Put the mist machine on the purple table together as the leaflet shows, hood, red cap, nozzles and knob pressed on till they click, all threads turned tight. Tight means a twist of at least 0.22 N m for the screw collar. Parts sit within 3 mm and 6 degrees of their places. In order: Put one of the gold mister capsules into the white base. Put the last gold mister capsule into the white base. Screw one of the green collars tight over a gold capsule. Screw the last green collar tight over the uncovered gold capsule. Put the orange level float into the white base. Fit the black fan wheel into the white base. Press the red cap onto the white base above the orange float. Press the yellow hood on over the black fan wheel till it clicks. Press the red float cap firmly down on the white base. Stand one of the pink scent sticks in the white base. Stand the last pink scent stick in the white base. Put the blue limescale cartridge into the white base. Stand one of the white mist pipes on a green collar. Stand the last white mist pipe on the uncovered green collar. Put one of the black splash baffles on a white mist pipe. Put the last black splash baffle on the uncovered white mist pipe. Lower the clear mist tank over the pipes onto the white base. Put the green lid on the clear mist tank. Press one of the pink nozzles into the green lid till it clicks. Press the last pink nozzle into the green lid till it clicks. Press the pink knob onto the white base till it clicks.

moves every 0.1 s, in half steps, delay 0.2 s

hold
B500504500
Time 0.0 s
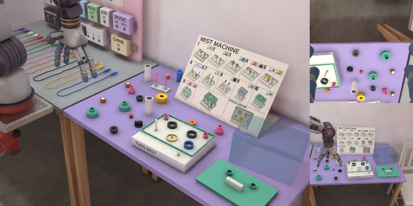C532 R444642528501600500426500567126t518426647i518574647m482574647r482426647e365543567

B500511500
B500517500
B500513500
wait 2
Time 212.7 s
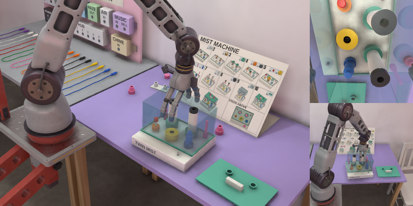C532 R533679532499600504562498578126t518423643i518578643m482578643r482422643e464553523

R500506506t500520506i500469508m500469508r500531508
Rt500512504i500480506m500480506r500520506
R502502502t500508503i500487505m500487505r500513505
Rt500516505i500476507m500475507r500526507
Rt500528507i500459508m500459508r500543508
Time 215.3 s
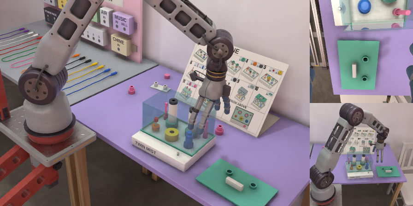C532 R556670499499600500565501576126t518425646i518572647m482574646r482422645e474558512

R550576423t500503500i500490500m500491500r500510500
R541592438498502498500t500504500i500489500m500490500r500510500
R530606456t500507500i500489500m500489500r500510500
R519602473t500509500i500489500m500489500r500511500
R509588485t500510500i500489500m500489500r500511500
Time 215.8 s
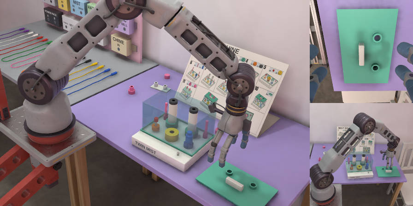C532 R569688479499600500567500575105t518434646i518555647m482558647r482440646e491573500

R504558494t500510500i500488500m500489500r500511500
R500528500t500510500i500488500m500488500r500511500
Rt500509500i500488500m500488500r500512500
Rt500509500i500488500m500488500r500512500
Rt500510500i500488500m500488500r500512500
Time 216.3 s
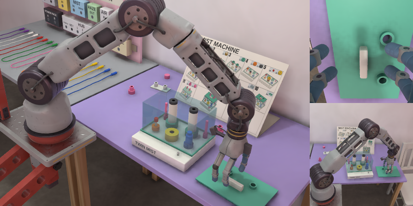C532 R570704476500600500567500574073t518450646i518538647m482541647r482457646e499583496

Rt500510500i500490500m500488500r500512500
Rt500510500i500495500m500495500r500512500
Rt500510500i500496500m500495500r500505500
Rt500510500m500497500r500505500
Rt500511500
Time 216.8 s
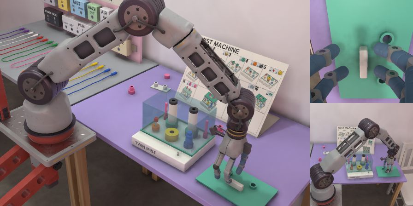C532 R570704476500600500567500574044t518465647i518525647m482526647r482474647e499583497

Rt500503499i500493498m500493498r500508498
Rt500511496i500481493m500480493r500520493
R512502493t500502500i500501500m500501500r500499500
R531502480500502500500t500505499i500497499m500496499r500504499
R535502476t500498503i500511504m500511504r500489504
